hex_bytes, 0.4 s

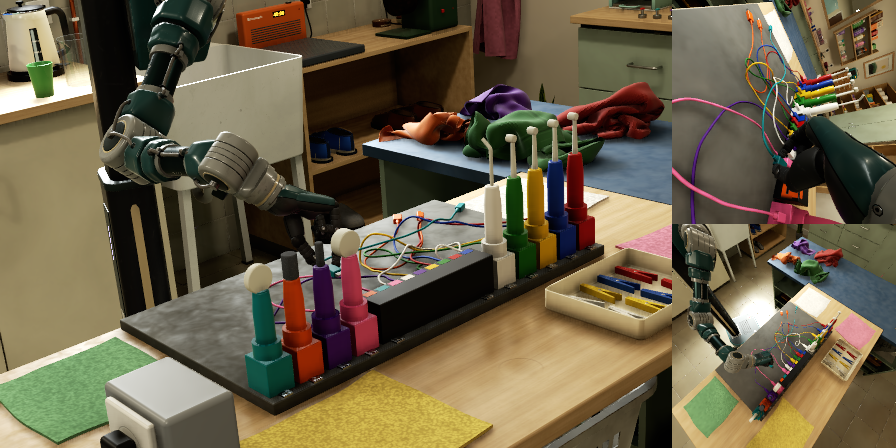R -64 613 1520, 29 90 -32, 82 -6 56, 4, tips 16 33 124, 16 59 125, 7 45 63, -10 43 56, -22 42 51. Base. Camera 710, -3 34 94, 100 8 0

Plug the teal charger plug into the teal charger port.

7248109EE78E7FD726FFF800800800800800800800800800800800800800800800800800800
